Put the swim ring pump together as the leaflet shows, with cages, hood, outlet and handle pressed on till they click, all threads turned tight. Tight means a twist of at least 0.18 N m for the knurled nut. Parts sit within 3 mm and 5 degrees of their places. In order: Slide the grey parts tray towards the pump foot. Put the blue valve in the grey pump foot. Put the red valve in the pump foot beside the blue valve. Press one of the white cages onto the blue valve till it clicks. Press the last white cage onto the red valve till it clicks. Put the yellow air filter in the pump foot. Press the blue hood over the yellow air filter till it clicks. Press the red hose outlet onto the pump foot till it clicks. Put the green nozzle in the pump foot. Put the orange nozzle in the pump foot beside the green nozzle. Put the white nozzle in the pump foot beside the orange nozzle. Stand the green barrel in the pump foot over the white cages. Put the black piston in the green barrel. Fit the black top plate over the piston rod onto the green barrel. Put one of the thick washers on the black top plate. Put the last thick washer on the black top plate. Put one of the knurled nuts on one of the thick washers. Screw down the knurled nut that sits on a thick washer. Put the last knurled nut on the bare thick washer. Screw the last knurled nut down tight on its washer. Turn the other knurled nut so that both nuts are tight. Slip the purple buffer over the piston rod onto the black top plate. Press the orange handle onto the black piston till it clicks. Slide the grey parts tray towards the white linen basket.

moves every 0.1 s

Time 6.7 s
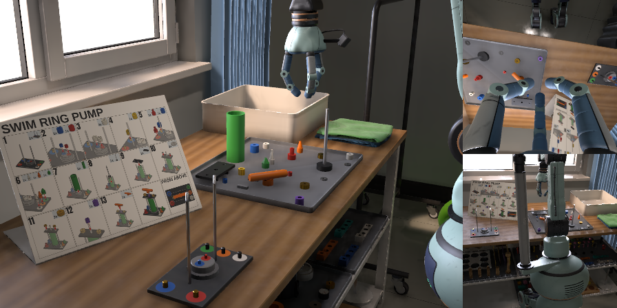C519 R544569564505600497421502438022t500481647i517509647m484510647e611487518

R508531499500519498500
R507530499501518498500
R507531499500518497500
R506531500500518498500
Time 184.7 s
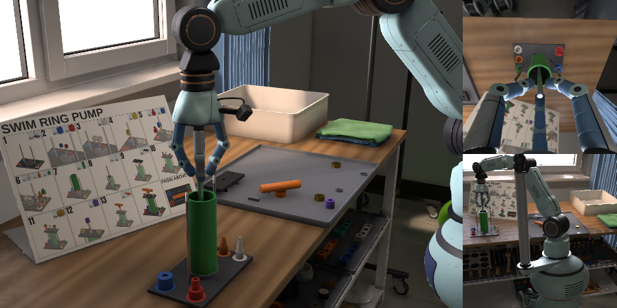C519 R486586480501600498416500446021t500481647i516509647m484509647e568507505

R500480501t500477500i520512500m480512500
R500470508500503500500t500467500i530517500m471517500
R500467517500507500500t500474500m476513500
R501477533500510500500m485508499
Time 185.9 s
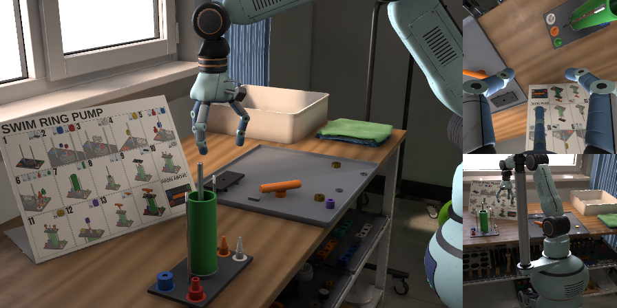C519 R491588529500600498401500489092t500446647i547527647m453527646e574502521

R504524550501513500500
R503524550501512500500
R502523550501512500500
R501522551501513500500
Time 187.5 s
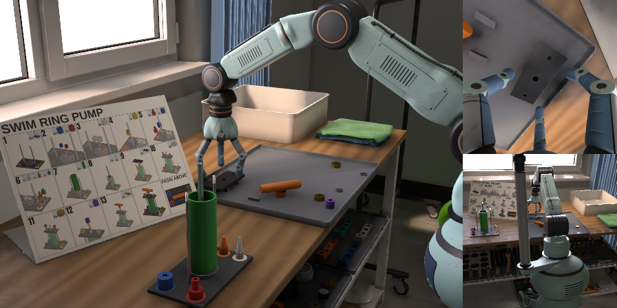C519 R493628595500600500412500548092t500446647i547527647m453527646e560528552

hold
R500500500500500500500
hold
R500500500
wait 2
R498506501
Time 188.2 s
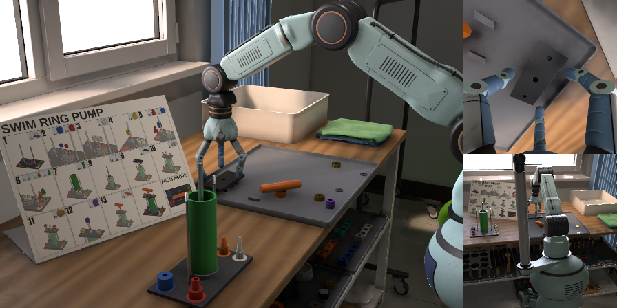C519 R493628595500600500412500548092t500446647i547527647m453527646e559528552

R497512501500501500500
R498514501
R499511501
R500506500
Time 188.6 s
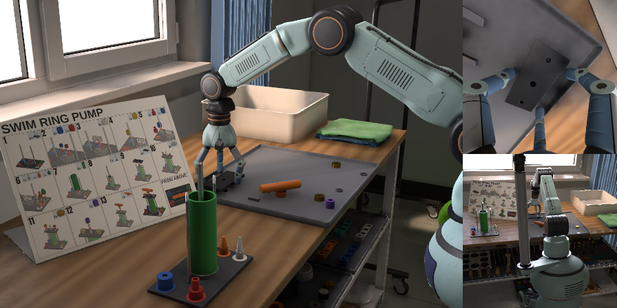C519 R492633595500600500413500549092t500446647i547527647m453527646e558532553

hold
R500500500
hold
Rt500506500i495497500m505497500
Rt500512500i490494500m511494500
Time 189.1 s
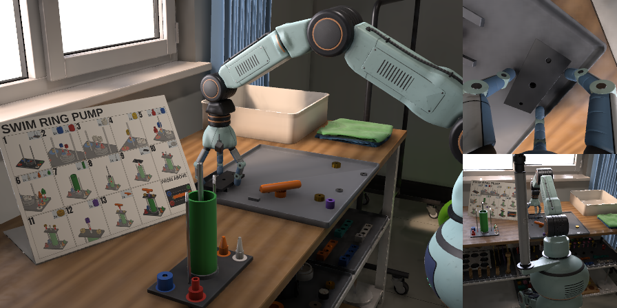C519 R492634595500600500413500549087t500449647i545526647m455526646e558532553

Ri490494500
Rt500512500i490494500m510494500
Rt500498499i490494500m498500500
Rt500502499i498498500m502498500
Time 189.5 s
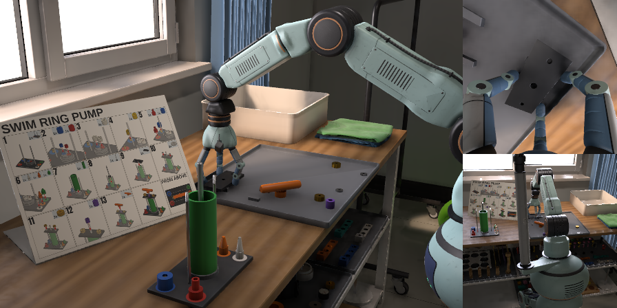C519 R492634595500600500413500549075t500453648i538523647m461524647e558532553

Rt500507498i495495498m507494498
Rt500513498i490493497m514492497
Rt500514498i487491496m514491497
Rt500515498i487490497
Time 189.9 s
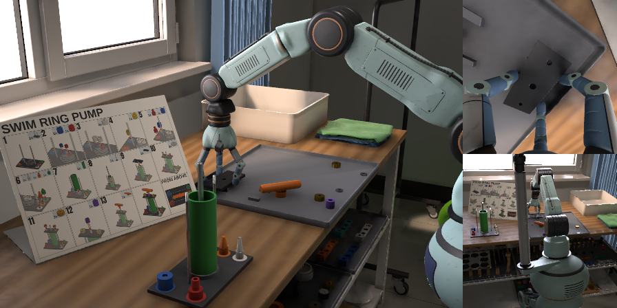C519 R492634595500600500413500549067t500453647i532523646m469521645e558532553

Rt500516497i489489497m506492498
Rt500515498i494490498
Ri496490499m503491499
R500498500i497489499m503490499
R500490499
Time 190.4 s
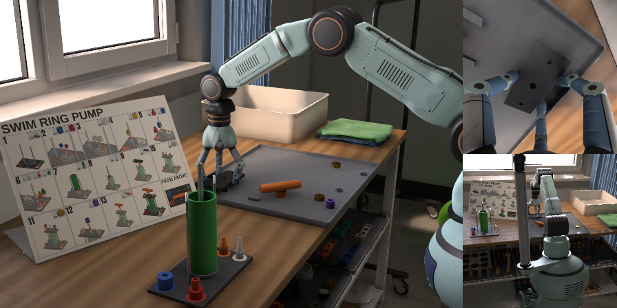C519 R492633595500600500413500549065t500453647i531522646m470521646e558532553

R500480498
R499471490i497488498m502490499
R497465481
R495465469
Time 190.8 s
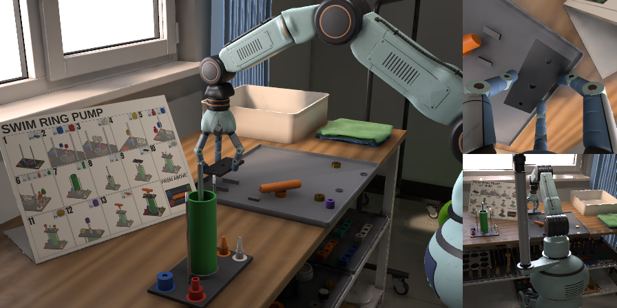C519 R491620589499600500413499549065t500452647i531521646m470521646e560525549

R494468459m501490498
R494471454
R494472452i498488498m500489498
R494472452
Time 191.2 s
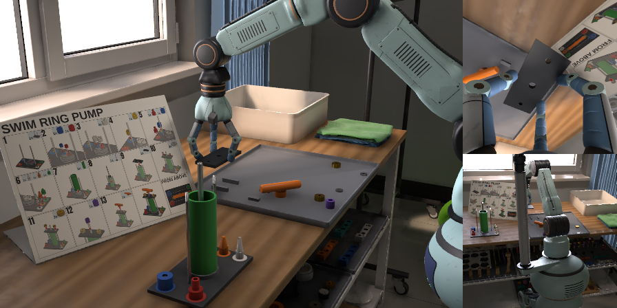C519 R489607569499600501413499549065t500452647i531521646m469520646e564515539

R494472453
R495472453m499490499
R496473453
R496473454499499500500
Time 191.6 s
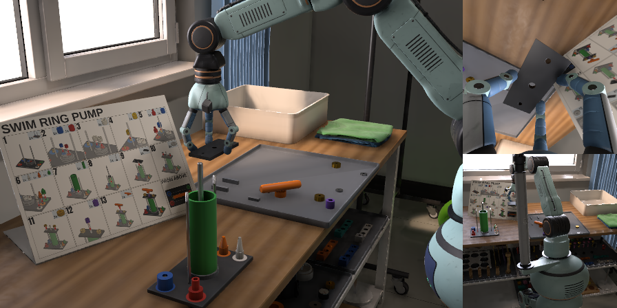C519 R487595548499600500413499549066t500451647i531520646m469520646e568509529

R496473454
R497473453
R498474452
R498474452
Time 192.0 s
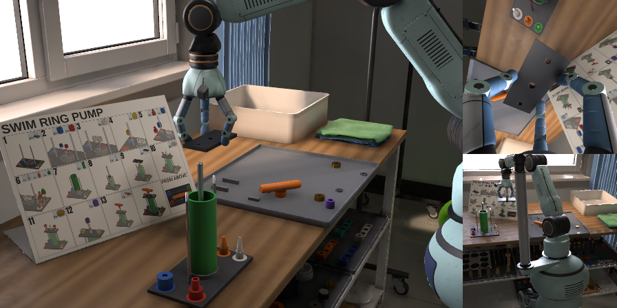C519 R486583527499600500413499548066t500451647i531520646m469520646e571505521

R499475453500500499500
R499475452
R499475450
R498478451499499500500
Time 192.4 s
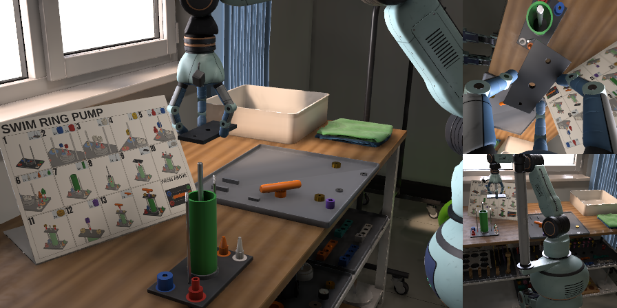C519 R485572506500600501412499548066t500451647i531520646m469520646e572504514

R498483450
R496493452
R495503456
R496512467
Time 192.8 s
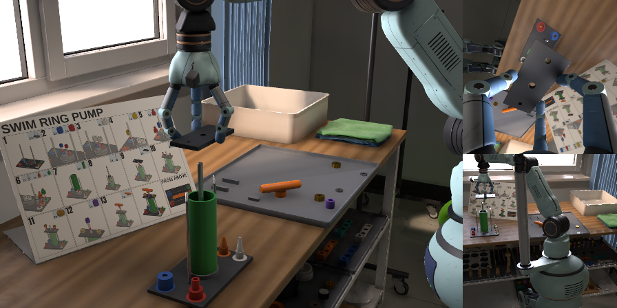C519 R484571486500600500412500548066t500451647i531520646m469520646e569506507

R497518479
R499518490
R499514498
R500508500500500500500
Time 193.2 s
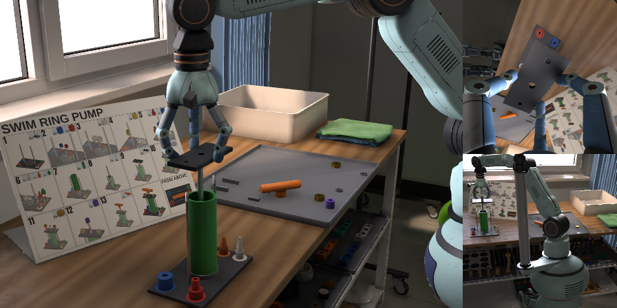C519 R483578482500600500412500548066t500451647i531520646m469520646e567508504

hold
hold
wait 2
R499500501500499500500
R498501501499498500500
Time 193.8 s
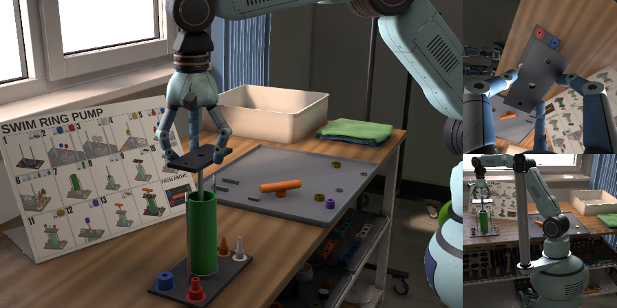C519 R483578482500600500412500547066t500451647i531520646m469520646e567508504

R498502500
R499503500499499499500
R500503500
R500504500500500500500
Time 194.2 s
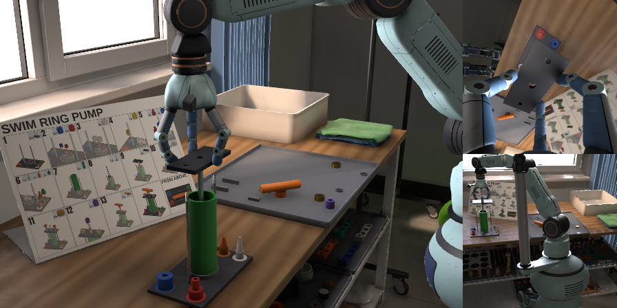C519 R482579482501600499411501546066t500451647i531520646m469520646e566509505

R500505500
R500505500
R500504500
hold
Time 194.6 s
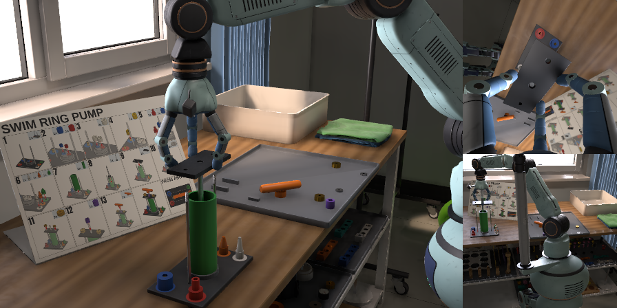C519 R482581482500600499411501546066t500451647i531520646m469520646e566509505

hold
hold
R500507500
R500514500
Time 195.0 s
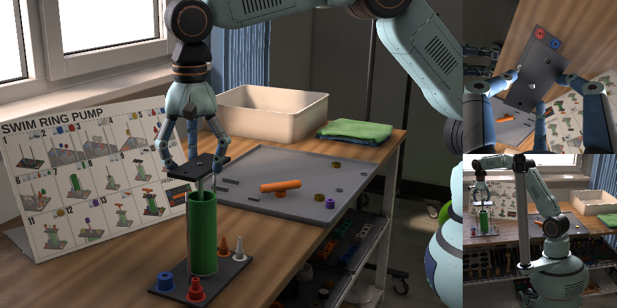C519 R482583482500600499411501546066t500451647i531520646m469520646e566509505

R500516500
R500514500
R500508500
R500503500
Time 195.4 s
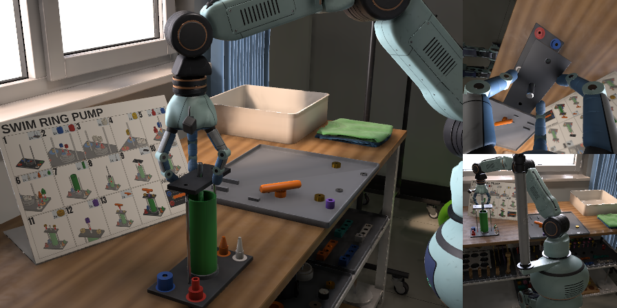C519 R482588482500600499411501546066t500451647i531520646m469520646e565510505

hold
hold
hold
R501500499499500500500
R501501499497501501500
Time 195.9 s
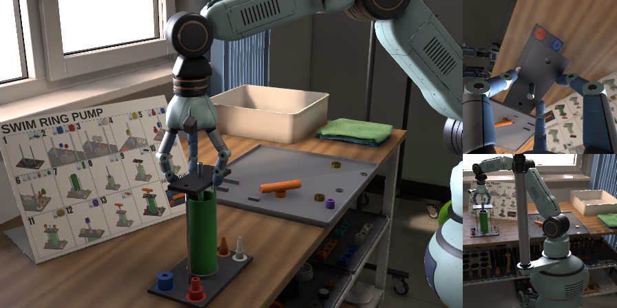C519 R483589482500600498411501546066t500451647i531520646m469520646e565510505

R501501500496501501500
R501502501
R500503500
R500504500
